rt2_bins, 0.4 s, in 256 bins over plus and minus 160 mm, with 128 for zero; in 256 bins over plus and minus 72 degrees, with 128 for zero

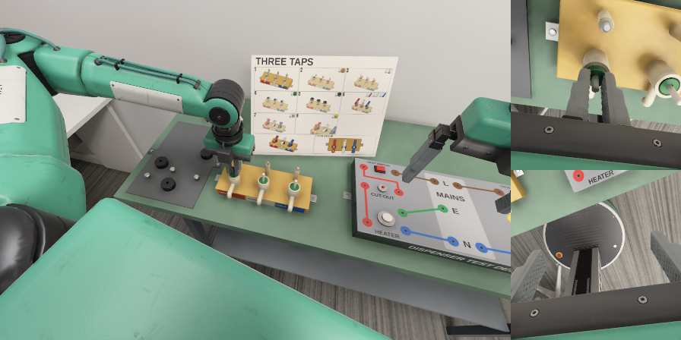R 394 -155 288, 0 0 -100, 0 -100 0, 110. L 419 239 86, 0 0 -100, 18 -98 0, 13. Base. Head 25 52. Camera 121 32 544, 55 26 -79, 43 -90 0

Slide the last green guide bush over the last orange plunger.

0 128 128 128 128 128 128 0 128 128 118 128 128 128 225 128 128 128 128 128
